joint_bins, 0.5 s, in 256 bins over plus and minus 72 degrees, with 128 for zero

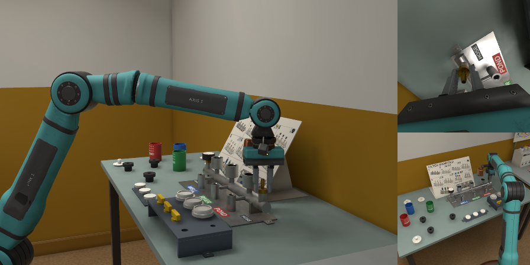R joints 19 22 79 0 79 -98, 832 -262 88, 0 0 -100, -98 19 0, 27. Camera 380 -1315 439, 24 96 -16, 97 -24 0

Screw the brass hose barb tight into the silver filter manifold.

128 128 128 128 128 227 44
